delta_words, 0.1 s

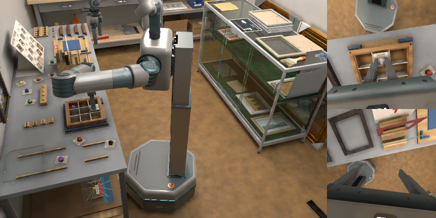R -443 936 1942, 0 100 0, 5 0 100, 128. L -404 1124 1416, 0 100 0, 30 0 -95, 24. Base. Camera 1190, 1 63 78, 100 -2 0

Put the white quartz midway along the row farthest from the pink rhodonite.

R right 0 tipaway 0 L down 7 near 1 tipaway 0 close 24 B500500500
